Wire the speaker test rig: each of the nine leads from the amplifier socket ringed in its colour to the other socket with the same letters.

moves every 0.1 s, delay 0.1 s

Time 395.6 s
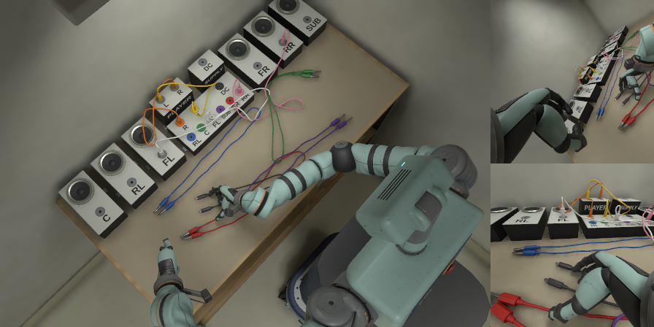C571 R476852342445577468469517594048t513498604i513580604m505536563e572824370 L453800295492596525529526408013t514478590i514443591m505463562e504752204

R501499499t500510489i500488487
R501499499501500500500t500511487i500489488
Rt500510490i500490493
R501499500501500501500t500509495i501490498
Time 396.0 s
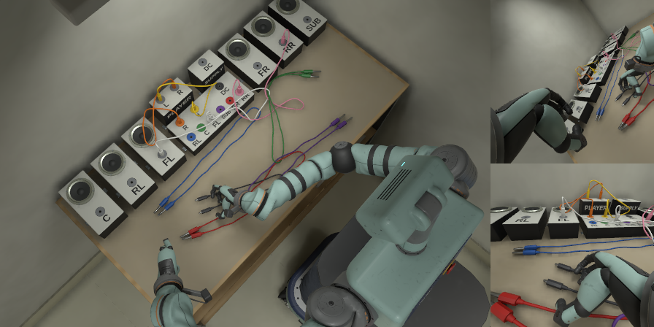C571 R476852341445577468469517594031t513509593i513568592m505536563e572824370 L453800295492596525529526408013t514478590i514443591m505463562e504752204

Rt501511498i502488500
R501499500t501512499i501488500
R501499499501500500500t501509500i500495500
R501499499i501495500
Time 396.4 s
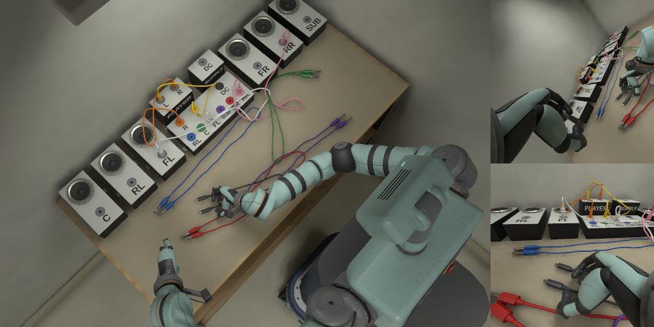C571 R476853341444577469469516594012t514520590i515555592m505536563e572824370 L453800295492596525529526408013t514478590i514443591m505463562e504752204

R501499500501500501500t500504500i500497500
R501499500t500498500i500498500
R501499500501500500500t500499499i501495499m500500499
R501499499501500500500t500501500i500499500m499500500
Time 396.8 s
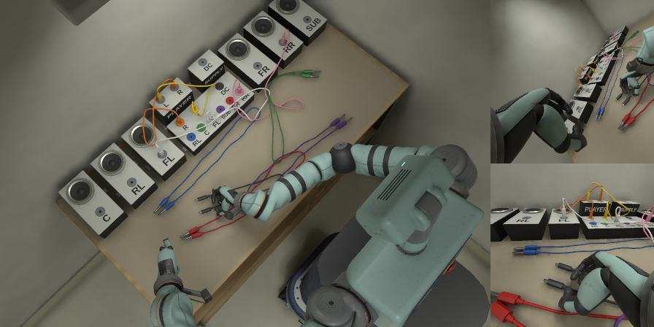C571 R475853341444577470469514594008t514524591i515552592m505536563e572824370 L453800295492596525529526408013t514478590i514443591m505463562e504752204

Rt501504500m499500500
R502499500501500501500t500502500m500500501
R502500500t500503499i500497499m500500499
Rt500501500i500501500m501500500
